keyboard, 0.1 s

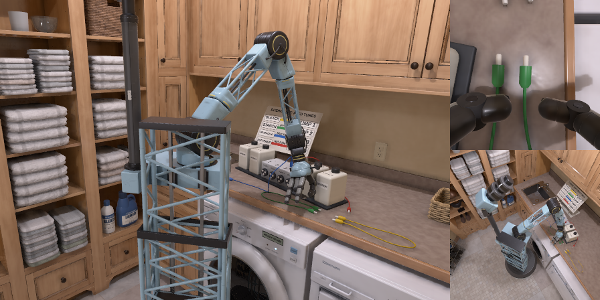R 412 639 1481, 24 93 -28, -73 -2 -68, 26, tips 0 -25 158, 30 125 157, 0 24 160, -30 124 158. Base. Camera 1669, 1 27 96, 100 -2 0

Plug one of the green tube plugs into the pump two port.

> f1 x1
